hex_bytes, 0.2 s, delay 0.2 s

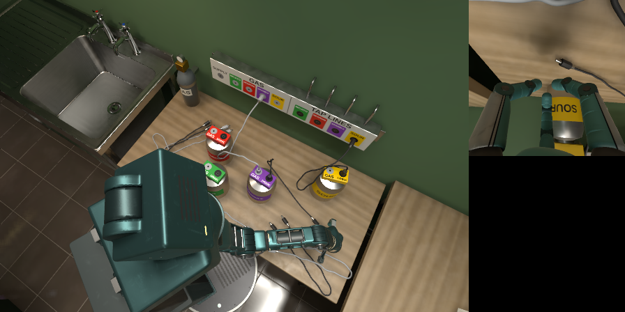R 369 1204 195, 26 83 49, -63 -24 74, 19, tips 0 -19 151, 16 9 150, -15 8 151. Base. Camera 1293, -2 91 41, 100 2 0

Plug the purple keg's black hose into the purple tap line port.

8368418097D7644B31D37800800800800800800800800800800800800
